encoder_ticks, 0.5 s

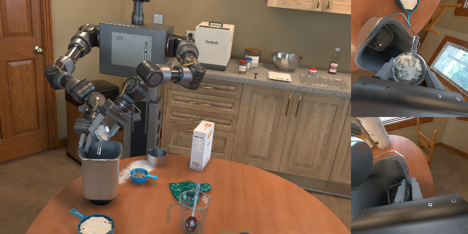R joints 69 3 -77 67 -37 -57 -74, 738 31 205, 78 10 -62, 13 -99 0, 12. L joints 82 21 -71 63 -61 -7 -3, 748 103 290, 44 -48 -76, 63 -44 64, 73. Torso joints 781. Camera 1870 606 868, -91 -18 -38, -23 97 8
2836,2077,1167,2812,1628,1398,1211,12,2986,2288,1242,2767,1356,1967,2013,73,781

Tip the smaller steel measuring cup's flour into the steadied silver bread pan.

2837,2077,1165,2813,1626,1397,1209,0,2889,2341,1350,2826,1456,2008,2099,63,781
